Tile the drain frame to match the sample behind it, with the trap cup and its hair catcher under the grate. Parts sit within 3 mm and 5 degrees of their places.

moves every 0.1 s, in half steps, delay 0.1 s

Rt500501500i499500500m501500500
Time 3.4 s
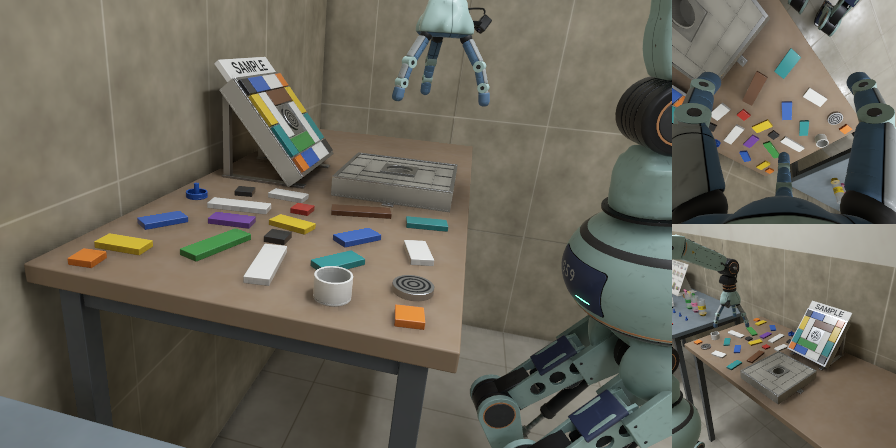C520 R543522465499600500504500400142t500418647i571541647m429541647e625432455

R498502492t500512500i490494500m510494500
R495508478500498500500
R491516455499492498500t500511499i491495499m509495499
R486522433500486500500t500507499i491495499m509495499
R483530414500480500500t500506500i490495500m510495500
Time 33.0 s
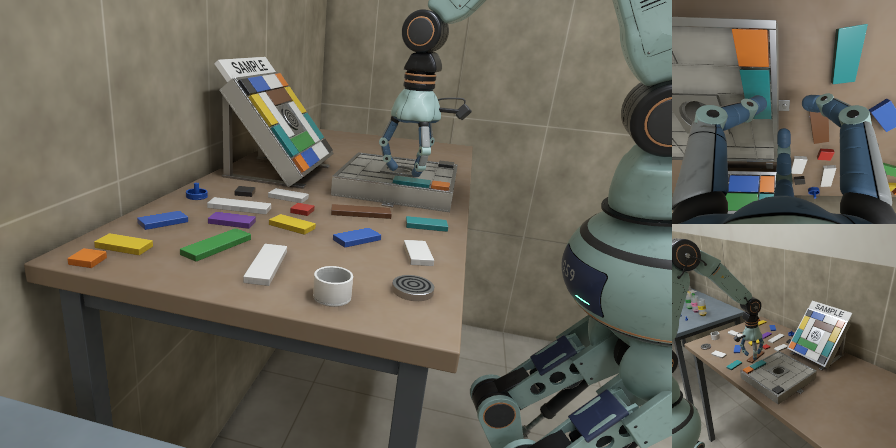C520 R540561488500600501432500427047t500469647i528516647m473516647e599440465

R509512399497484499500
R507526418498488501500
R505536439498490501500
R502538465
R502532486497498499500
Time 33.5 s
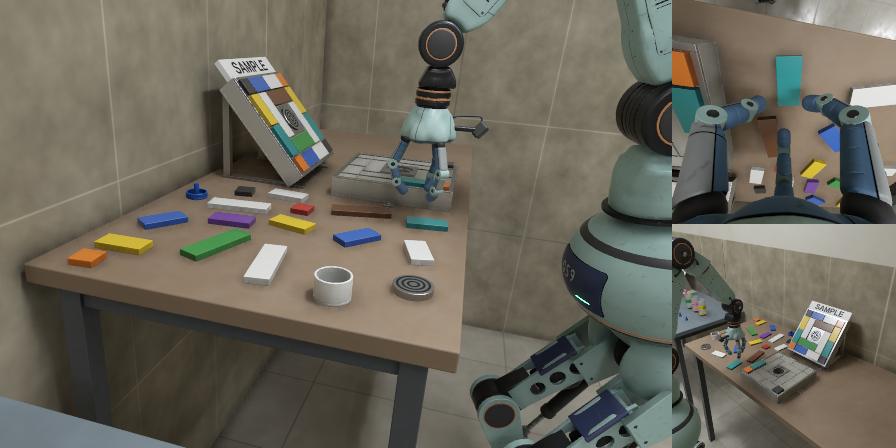C520 R542567466500600501441500419047t500469647i528516647m473516647e601439458

R501518497
hold
hold
R496524502t500496500i503501500m496502500
R495548503500502500500
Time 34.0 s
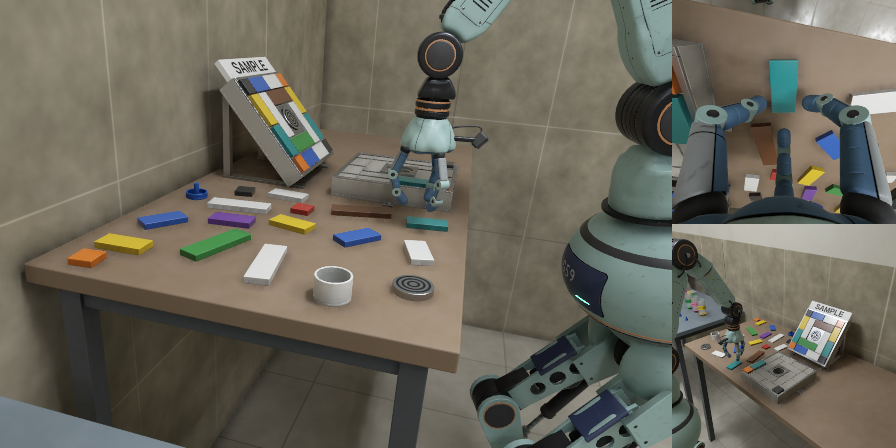C520 R542572466500600500441500419048t500468647i528516647m473516647e596441459

R495548503
R498536501i501501500
R502520499
hold
hold
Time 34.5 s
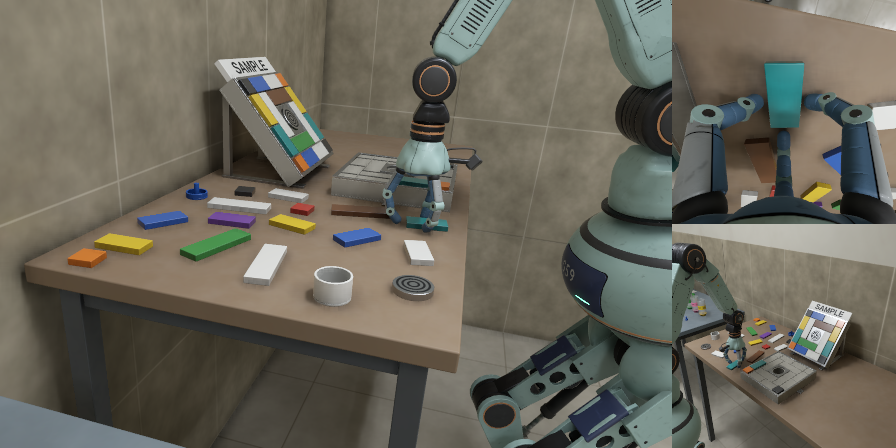C520 R542580466500600500440500420054t500465647i530517647m469517647e589445459

hold
R500502500t500512500i489494500m511494500
hold
Rt500513500i489494500m511494500
Rt500500499i500500499m511494499
Rt500507497i491494496m506497497
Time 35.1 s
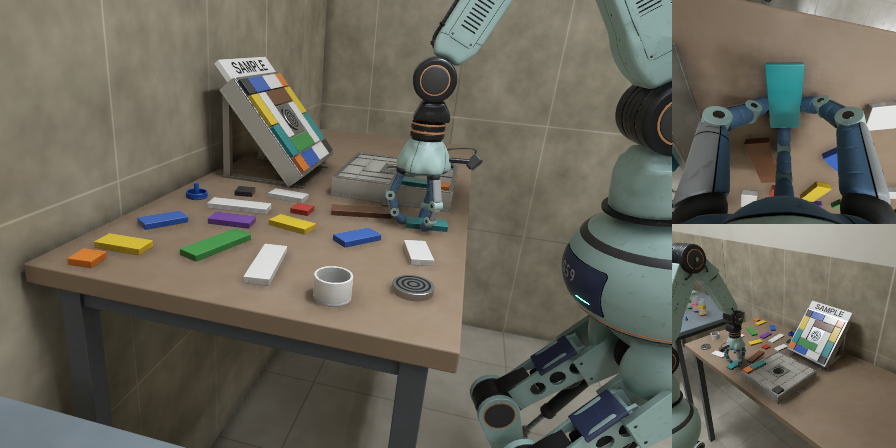C520 R542580466500600500440500420038t500473648i524515648m477513647e590445459

Rt500514494i483489492m513493493
Rt500520492i477485488m516491490
hold
R500494500i479484489
R500478500t500517493
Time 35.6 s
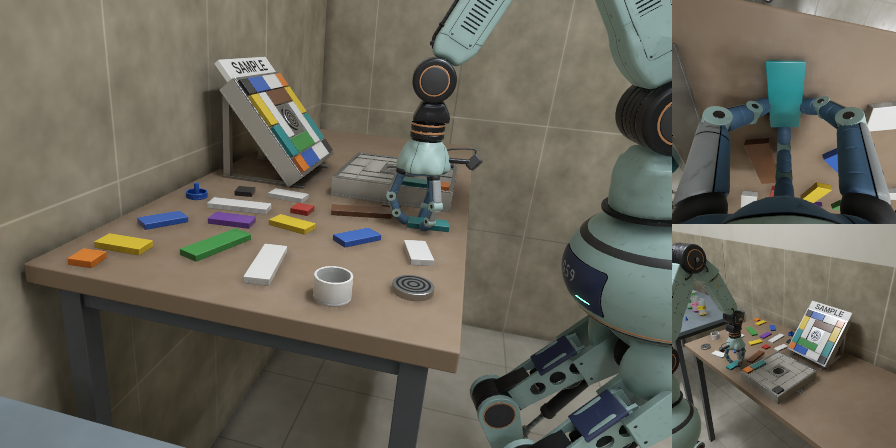C520 R542580466500600500440500420034t500475647i523515646m481511645e589445459

R499454507500502500500t500512495i485487493m509495496
R501430520
R507426548500504500500t500514495i485486493m510495496
R512436581500506500500t500515494i483485491m512493495
R514454607500506500500t500517493i480483489m514492493
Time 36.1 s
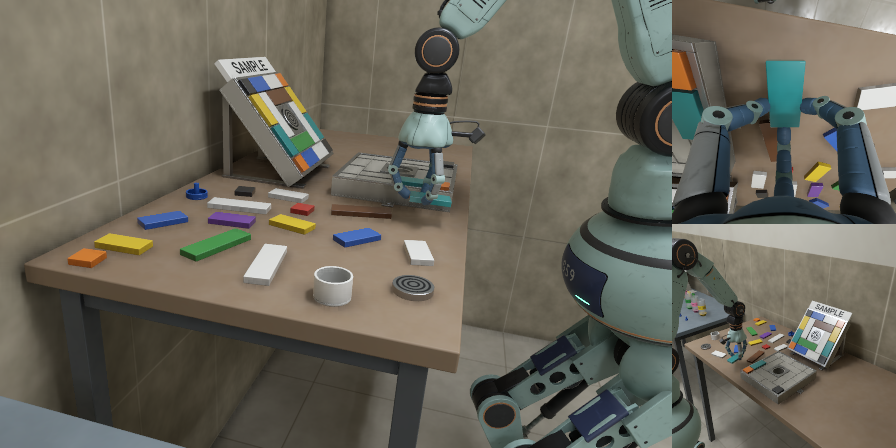C520 R542567471500600500439500421034t500474647i523515647m481511645e600439460

R515478622502506499500t500518492m515492492
R517494626502508499500m514492493
R515500627502508499500i480483488
R518502628502506499500
R518502628502506499500
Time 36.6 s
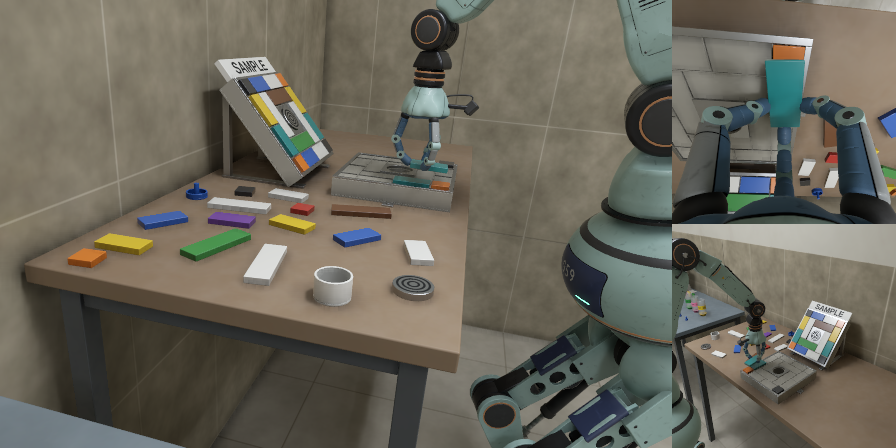C520 R546560503499600499434499425034t500475646i524515647m482511645e601439468

R517502626502508499500
R516502629502508499500i481482489
R516506620502506499500
R512512604
R509516579502502499500
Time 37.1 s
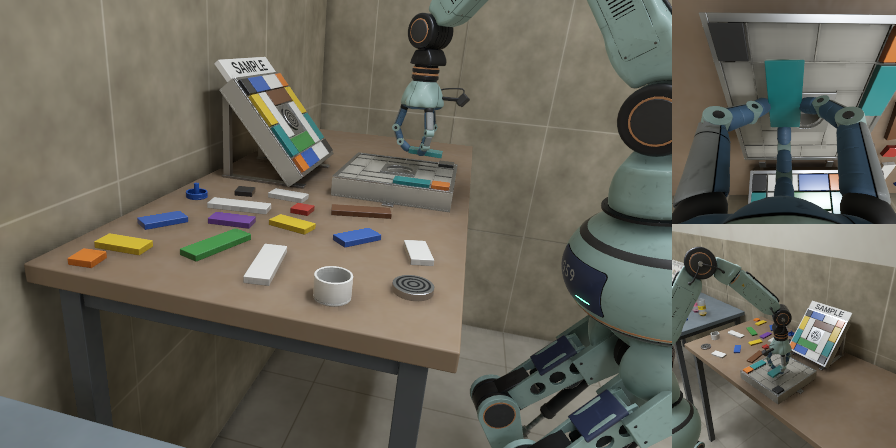C520 R551561540500600499429499429034t500474647i524514647m482511645e595448488

R507520548
R504518525
hold
R501502502m512492494
hold
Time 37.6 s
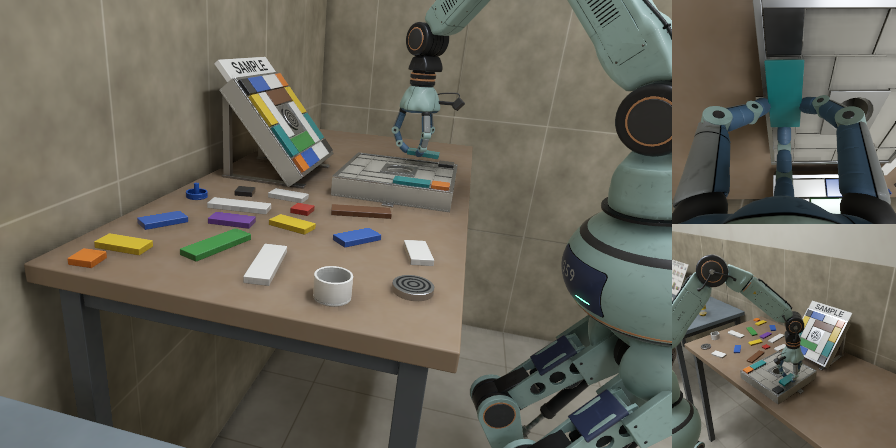C520 R552564550500600499429500430034t500474647i524514647m482511645e593451493

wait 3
Ri481481489m512493495
hold
hold
R498506501501500502500
R499512503502500504500
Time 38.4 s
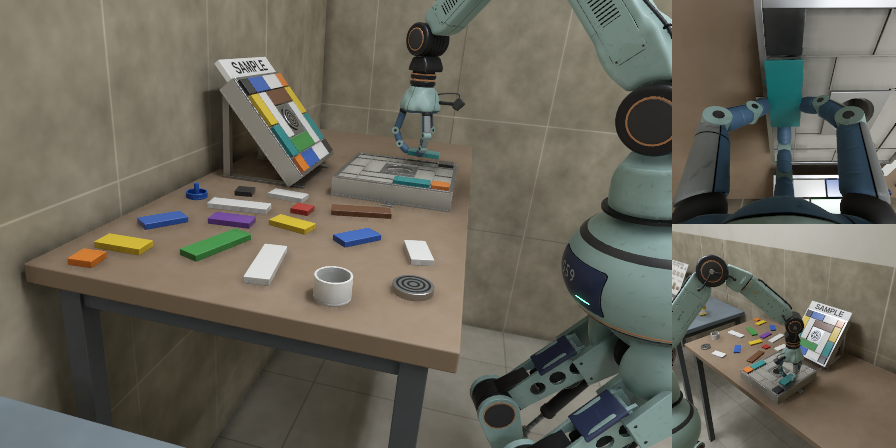C520 R552564550500600500429500430034t500474647i524514647m482511645e593451493

R499518503t501518492i480481488m510493495
R500520500501500502500
R500514500
hold
hold
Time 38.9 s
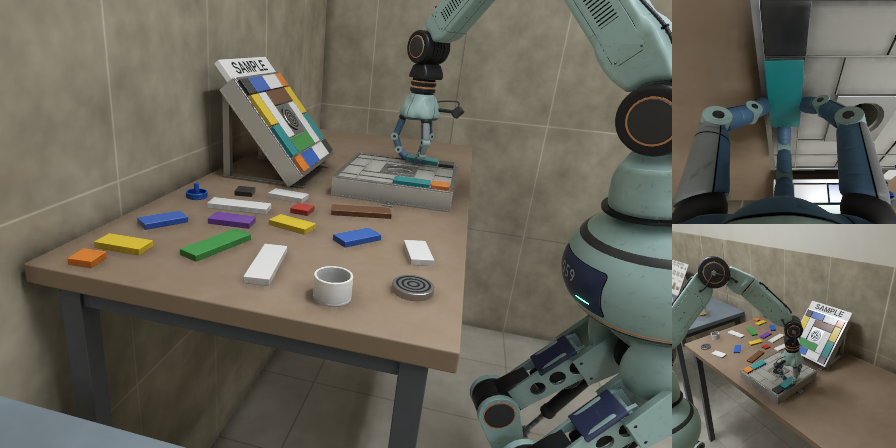C520 R552568550498600501429499430034t500474647i524514647m482511645e593452494

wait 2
Rt501509497i489490495m505497498
Rt500499500i499500500m501500500
Rt500498500i502501500m498501500
Rt500496500i504502500m497502500
Rm497502500
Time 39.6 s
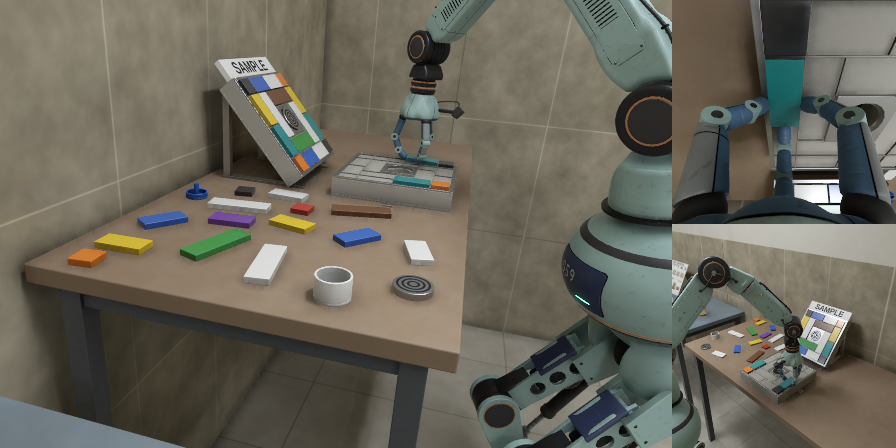C520 R552569550498600501429499430037t500472647i525515647m481511646e593452494

hold
Ri500499500m496502501
Ri499499500m496502501
R499492498499500498500
R499476498498502496500
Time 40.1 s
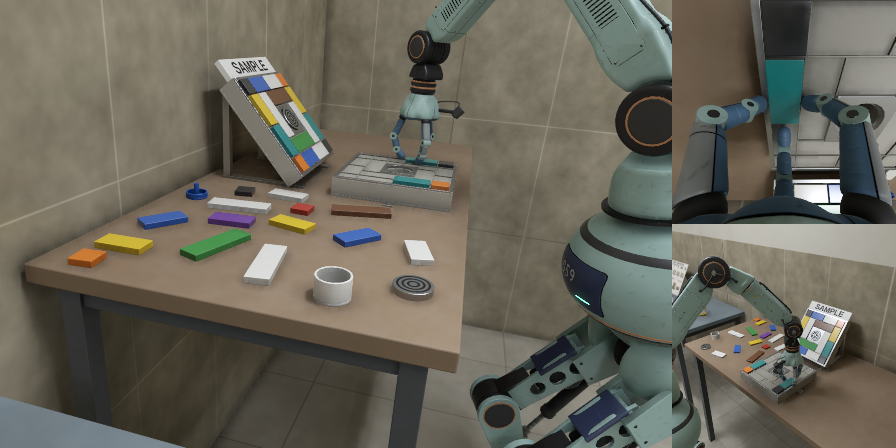C520 R552568550498600500429499430045t500469647i527516647m475515647e593452494

R493468481498510496500m498501500
R483466453499522498500
R472474422500538500500
R466484398500552500500
R463492391500560500500
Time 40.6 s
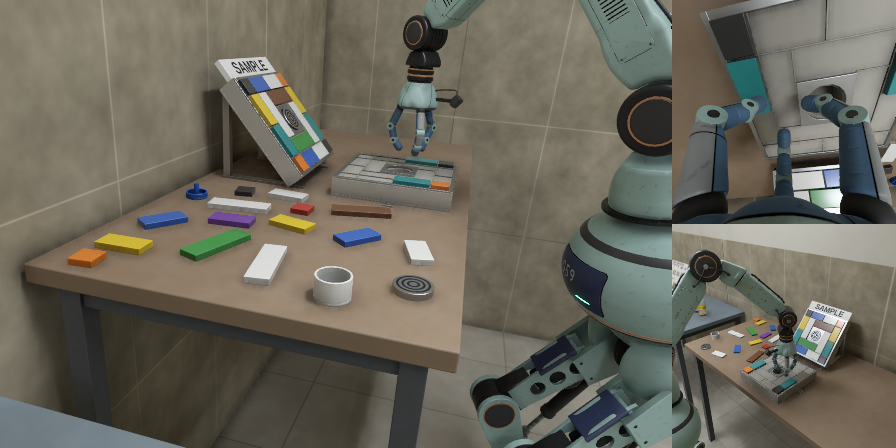C520 R548561537500600500415500448046t500469647i527515647m473515647e594447486

R464498395500564500500
R466500398500568500500
R467500405498568501500
R467500409498566501500
R470502410497564499500
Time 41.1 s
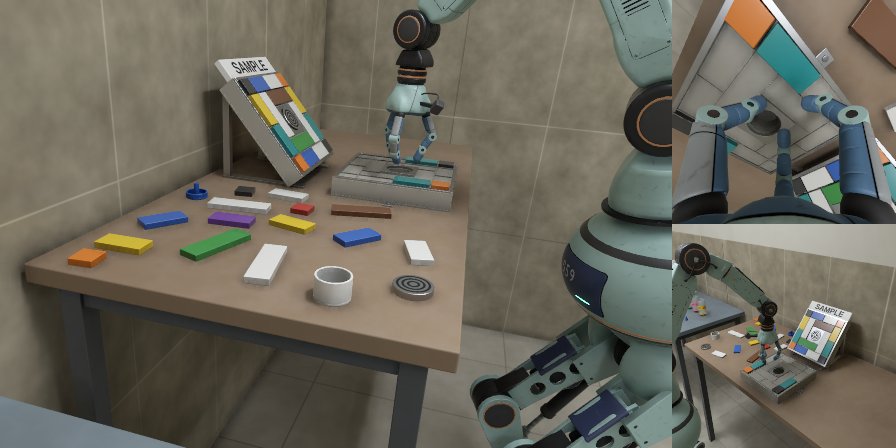C520 R539560509500600501400500507046t500469647i527515647m473516647e595443473

R469500413498566501500
R469500413498566501500
R470500410498566501500
R470500410498566501500
R467500409500566500500
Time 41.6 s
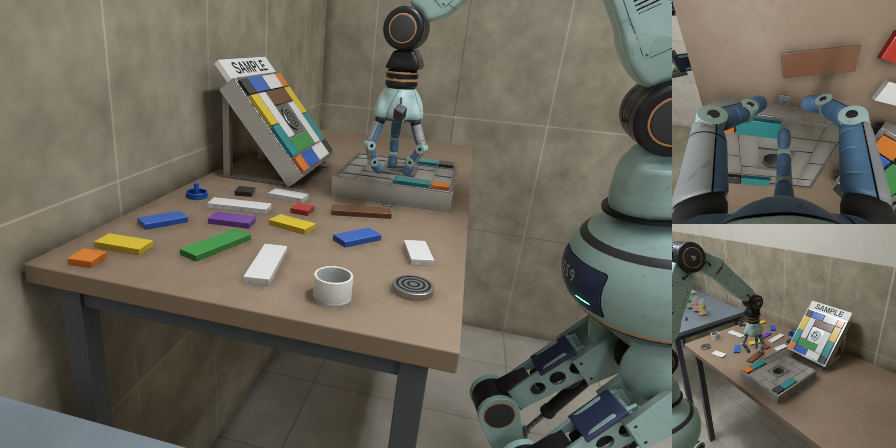C520 R530560485500600501423500563046t500469647i527515647m473516647e594442464

R464500404500566500500
R464504399498566501500
R464508395498566501500
R464516399498560501500
R470532414498548501500
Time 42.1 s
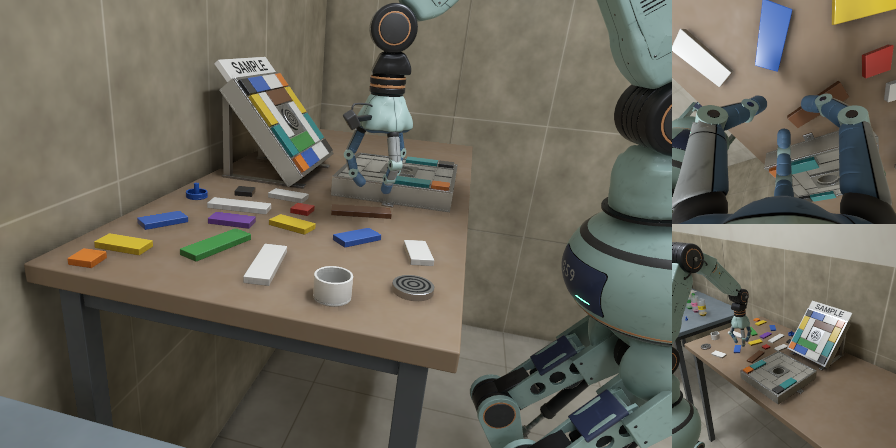C520 R521561457501600501474499596046t500469647i527515647m473516647e590444457

R479538441499534503500
R490536471499518503500
R497526490498508501500
R499512498
R500504500
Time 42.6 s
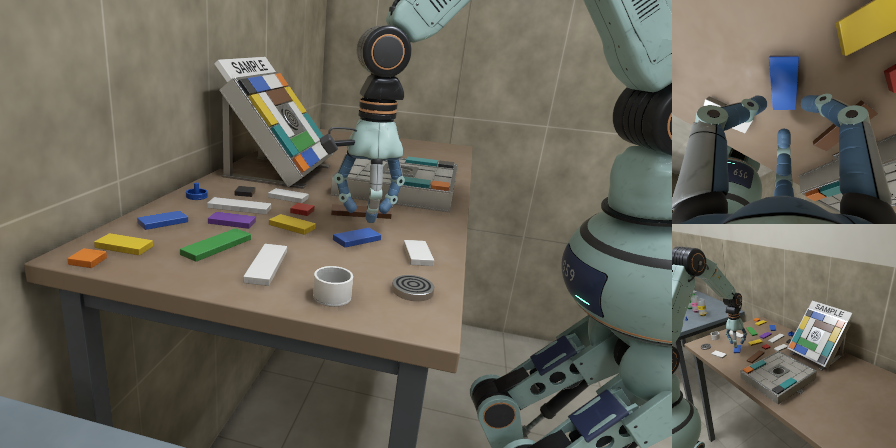C520 R517570446500600500495500600046t500469647i527515647m473516647e582450452

hold
hold
R501524502t500496500i503502500m497502500
R501548502
R500550500
R500538500
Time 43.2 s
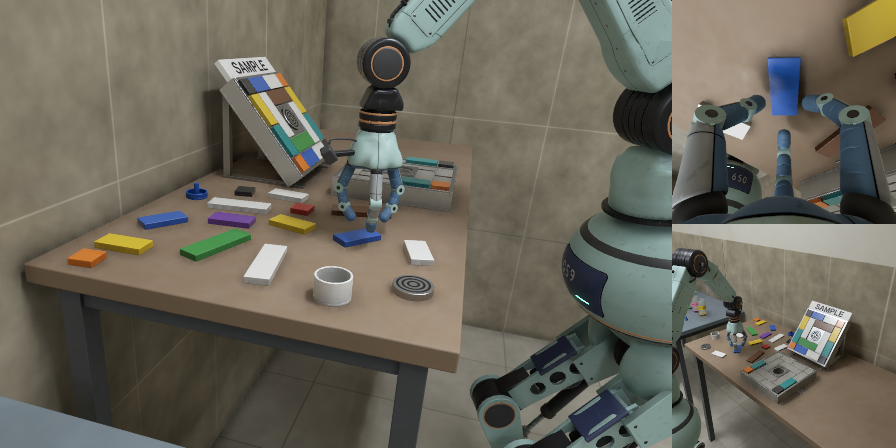C520 R517576446500600500495500600052t500466647i529517647m471517647e578453452

R500520500
hold
Rm499500500
Ri501501500
Rt500507500i495497500m505497500
Rt500513500i490494500m510494500
